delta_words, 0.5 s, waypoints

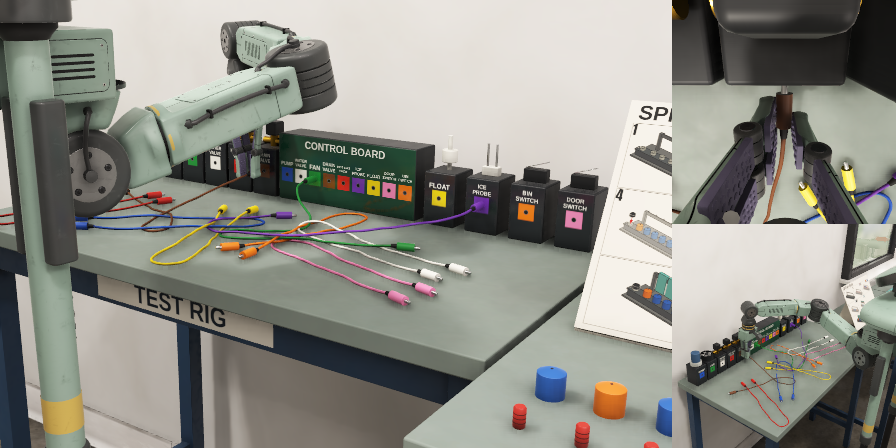R -163 333 1624, 4 100 5, 82 0 -57, 11. Base. Camera 394, 0 26 96, 100 -1 0

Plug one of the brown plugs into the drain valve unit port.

R right 12 up 2 away 18 tipaway 0 close 11 B499500500
